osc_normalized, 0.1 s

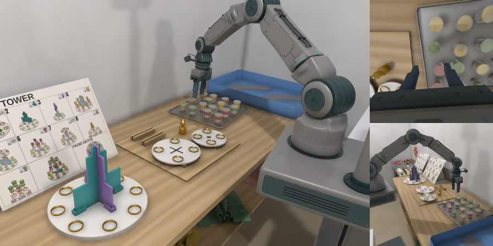R 606 -303 128, 4 3 -100, -9 -100 -4, 54. Camera 30 962 630, 41 -81 -43, -88 -47 6

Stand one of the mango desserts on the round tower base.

[0.008, -0.134, -0.049, -0.014, 0.024, -0.071, 0.03]
